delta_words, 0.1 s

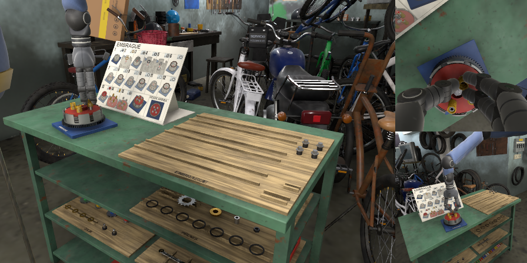R -381 294 1055, 0 100 1, 27 0 -96, 4, tips 0 -14 176, 15 12 178, -15 12 178. Base. Camera 403, 0 37 93, 100 0 0

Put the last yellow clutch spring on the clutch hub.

R down 8 away 1 tipaway 0 close 4t500505498i500496499m500494498 B500500500
